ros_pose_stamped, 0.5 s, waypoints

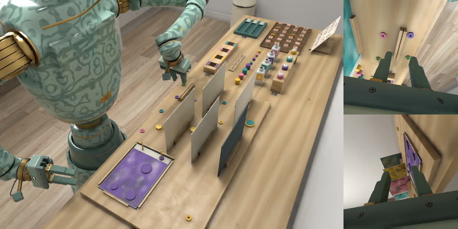R 279 -318 83, 89 42 -17, -15 -9 -98, 40. L 351 221 131, 0 34 -94, -100 0 0, 34. Base. Camera 820 -576 813, -39 61 -69, 86 52 -3
right_pose: {position: {x: 0.2790, y: -0.3176, z: 0.0829}, orientation: {x: -0.650, y: 0.406, z: -0.347, w: 0.541}}
right_gripper: {position: 0.0404}
left_pose: {position: {x: 0.3509, y: 0.2208, z: 0.1313}, orientation: {x: -0.695, y: 0.698, z: 0.124, w: 0.123}}
left_gripper: {position: 0.0336}
base: {forward: 0.0000, left: 0.0000, turn_left: 0.000}

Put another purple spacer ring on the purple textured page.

right_pose: {position: {x: 0.2795, y: -0.3181, z: 0.0834}, orientation: {x: -0.649, y: 0.405, z: -0.348, w: 0.542}}
left_pose: {position: {x: 0.3279, y: 0.2354, z: 0.0623}, orientation: {x: -0.696, y: 0.697, z: 0.125, w: 0.121}}
